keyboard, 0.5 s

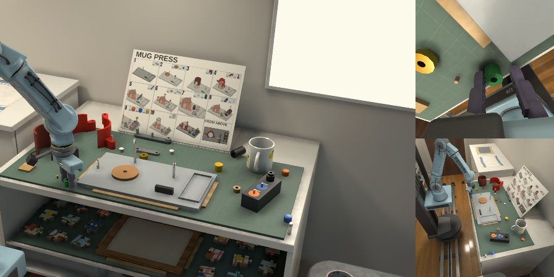R -379 874 1382, 0 100 0, 68 0 -73, 32. Base. Camera 1762, 2 46 89, 100 -5 0

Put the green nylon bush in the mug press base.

> x31
